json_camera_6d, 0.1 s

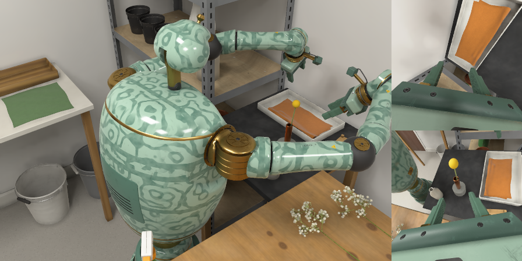R 444 -65 1386, -60 33 73, 52 -53 67, 55. L 385 -222 1597, 25 39 89, -65 74 -14, 60. Base. Camera 1044, -2 -79 -61
{"right": {"position": [0.444, -0.065, 1.386], "rotation": [-0.606, -0.783, -0.141, 0.521, -0.525, 0.673], "gripper": 0.055}, "left": {"position": [0.385, -0.222, 1.597], "rotation": [0.715, 0.545, -0.438, -0.653, 0.744, -0.141], "gripper": 0.060}, "base": [0.000, 0.000, 0.000]}

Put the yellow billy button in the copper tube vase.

{"done": true}
